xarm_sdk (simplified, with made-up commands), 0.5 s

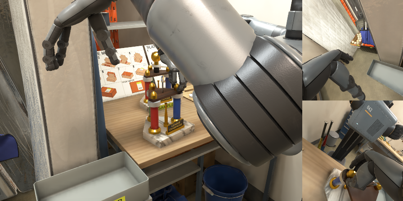R 474 -24 195, 0 1 -100, -98 18 1, 31, tips 17 23 123, 26 71 125, 6 70 124, -13 40 66. L 291 441 408, 0 -1 -100, -64 -77 1, 96, tips 17 13 122, 29 -106 123, 6 -107 125, -18 -107 121. Base. Camera -162 645 509, 71 -59 -38, -65 -76 -3
right.set_servo_cartesian([473.9, -24.4, 195.4, 179.7, 0.4, -100.4])
right.set_gripper_position(273)
right.move_thumb(16.5, 23.3, 123.3)
right.move_index(25.7, 70.9, 125.0)
right.move_middle(5.6, 70.4, 124.1)
right.move_ring(-13.1, 40.3, 66.3)
left.set_servo_cartesian([291.0, 441.3, 407.9, 179.6, -0.6, -39.7])
left.set_gripper_position(850)
left.move_thumb(16.9, 12.7, 122.0)
left.move_index(29.1, -106.0, 123.5)
left.move_middle(5.6, -106.9, 124.6)
left.move_ring(-18.0, -107.0, 121.0)
base.move(0.0, 0.0, 0.0)

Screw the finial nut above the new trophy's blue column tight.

right.set_servo_cartesian([474.0, -24.5, 196.2, 179.7, 0.4, -100.4])
right.set_gripper_position(195)
right.move_thumb(16.5, 27.3, 123.3)
right.move_index(24.7, 64.9, 124.0)
right.move_middle(5.6, 66.4, 124.1)
right.move_ring(-13.2, 40.3, 66.2)
left.set_servo_cartesian([290.8, 440.9, 408.2, 179.7, -0.6, -39.7])
